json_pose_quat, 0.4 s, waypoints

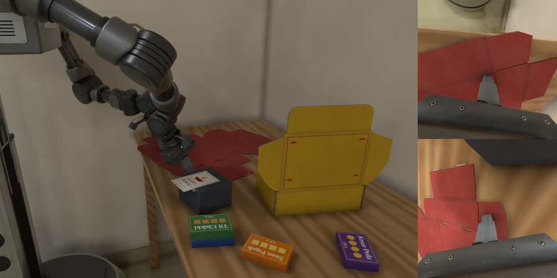R 518 -156 18, 42 4 -91, -76 -54 -37, 0. L 458 109 17, 21 19 -96, 6 98 21, 0. Base. Camera 307 -1082 475, 27 90 -34, 96 -28 0
{"right": {"position": [0.518, -0.156, 0.018], "rotation": [0.120, -0.858, 0.466, -0.181], "gripper": 0.000}, "left": {"position": [0.458, 0.109, 0.017], "rotation": [0.102, 0.043, 0.989, 0.100], "gripper": 0.000}, "base": [0.000, 0.000, 0.000]}

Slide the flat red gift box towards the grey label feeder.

{"right": {"position": [0.515, -0.159, 0.014], "rotation": [0.116, -0.859, 0.465, -0.182]}, "left": {"position": [0.453, 0.106, 0.015], "rotation": [0.095, 0.046, 0.990, 0.098]}}
